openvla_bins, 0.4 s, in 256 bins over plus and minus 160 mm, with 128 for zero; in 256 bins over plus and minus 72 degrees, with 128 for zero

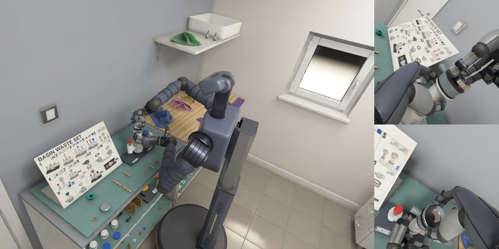R -308 3 1457, -15 81 56, -82 -42 39, 50, tips 16 14 124, 24 78 126, 7 79 126, -10 42 56, -22 41 51. L -313 60 1492, -74 -40 54, 66 -35 66, 36, tips 14 -21 125, 24 -73 125, 6 -73 125, -10 -43 56, -22 -42 51. Base. Camera 1131, 14 -81 -57

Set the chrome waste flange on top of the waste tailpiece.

128 128 127 121 166 155 93 128 128 128 128 128 128 128 128 128 128 128 128 128 128 128 128 128 128 128 128 128 58 128 128 128 128 128 128 128 128 128 128 128 128 128 128 128 128 128 128
